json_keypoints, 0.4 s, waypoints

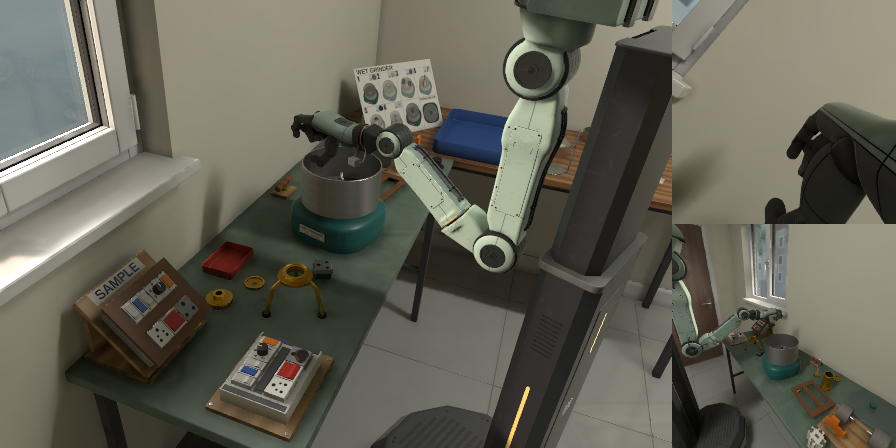R 600 114 1131, 68 12 -73, 71 13 69, 35, tips 20 19 135, 20 94 136, 8 52 90, -13 48 79. Base. Camera -336 999 1700, 57 -63 -53, -72 -70 5
{"arm": {"points": [518.7, 99.1, 1217.6, 580.5, 110.2, 1111.7, 619.6, 117.4, 1149.6], "thumb": [20.2, 19.1, 134.7], "index": [20.5, 93.8, 136.0], "middle": [7.6, 52.4, 89.7], "ring": [-13.5, 48.2, 79.4]}, "base": [0.0, 0.0, 0.000]}

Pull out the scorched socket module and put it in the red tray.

{"arm": {"points": [447.2, 239.7, 1213.0, 507.5, 250.4, 1106.3, 547.0, 257.5, 1143.3], "thumb": [20.3, 18.8, 134.8], "index": [20.1, 93.7, 136.0], "middle": [7.6, 52.2, 89.7], "ring": [-13.5, 48.2, 79.5]}}
